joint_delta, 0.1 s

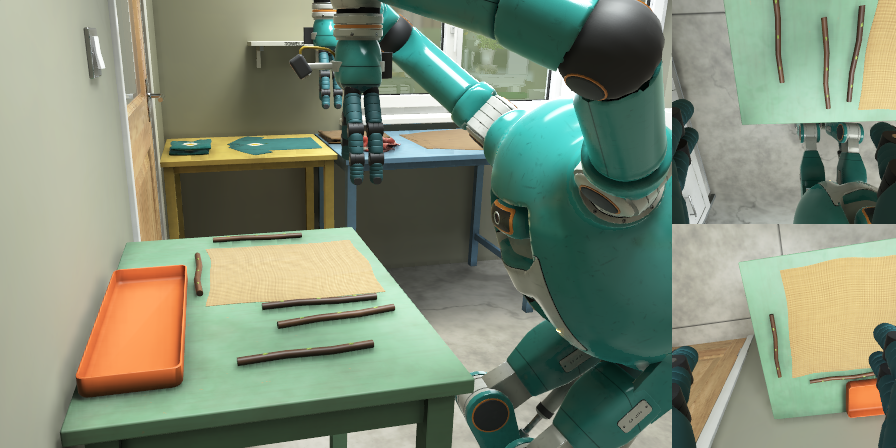R joints 161 74 -92 91 -54 109 145, 460 -207 1105, 1 0 -100, 0 100 0, 126, tips 0 -75 146, 12 74 147, -12 74 147. L joints 161 80 -98 94 -58 106 -43, 477 252 1070, 0 0 -100, 0 -100 0, 126, tips 0 75 145, 12 -74 147, -12 -74 147. Torso joints 323. Base. Camera 600 995 1220, -12 -95 -30, -99 13 0

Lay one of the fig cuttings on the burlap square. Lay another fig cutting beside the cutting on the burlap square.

R501499500501501500501500 L500502500501500500500500 B523520521
